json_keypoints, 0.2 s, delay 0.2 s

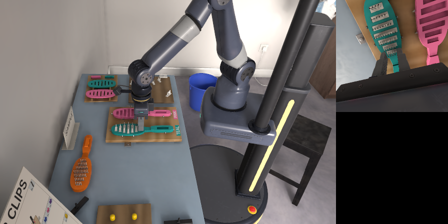R 400 277 42, 0 0 -100, 24 -97 0, 25. Base. Camera 237 1003 717, 7 -77 -63, -99 -15 8
{"arm": {"points": [400.4, 277.3, 161.9, 394.5, 299.0, 41.9, 405.2, 255.5, 41.9]}, "base": [0.0, 0.0, 0.000]}

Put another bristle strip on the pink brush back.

{"arm": {"points": [400.9, 276.5, 179.8, 394.9, 298.2, 59.8, 405.6, 254.6, 59.8]}}
